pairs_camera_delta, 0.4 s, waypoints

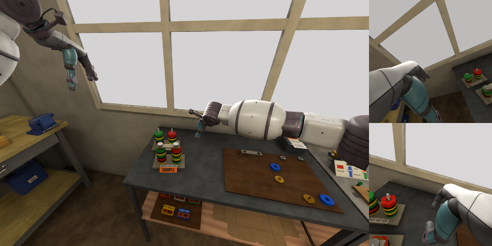R 84 64 818, -28 77 57, 31 -49 82, 23, tips 24 27 134, 25 87 134, 8 54 92. L -399 -168 530, 0 85 52, 7 52 -85, 119, tips 22 14 152, 30 -130 154, 6 -130 154. Base. Camera 661, 0 -86 -52

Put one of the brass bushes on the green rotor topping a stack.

R: position x=+135 y=+73 z=-37 rotation rx=+0.0 ry=+3.4 rz=+2.1 grip=+2 thumb thumb_x=+0 thumb_y=-1 thumb_z=+0 index index_x=-1 index_y=+3 index_z=+1 middle middle_x=+0 middle_y=+0 middle_z=+0 | L: position x=+1 y=+0 z=+0 rotation rx=+0.0 ry=-0.1 rz=+0.1 | base forward=+0 left=+0 turn_left=+0.0
